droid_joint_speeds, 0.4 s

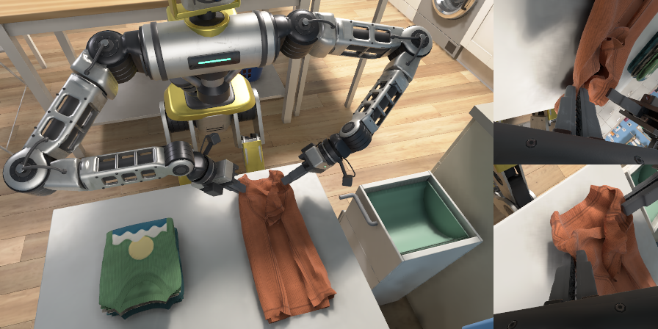R joints 63 41 -90 131 -117 50 -69, 281 16 759, 0 63 -77, 36 72 59, 4. L joints 58 80 -90 129 114 -37 -138, 283 149 756, 0 -77 -64, 35 -60 72, 3. Torso joints 283. Base. Camera 727 -79 1439, -60 15 -79, 24 97 1

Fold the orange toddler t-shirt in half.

[-0.07, 0.20, 0.12, -0.01, 0.28, -0.35, 0.18, 0.94, 0.05, 0.02, 0.09, -0.08, 0.40, -0.10, 0.28, 1.00, -0.004, 0.000, 0.000, 0.000]
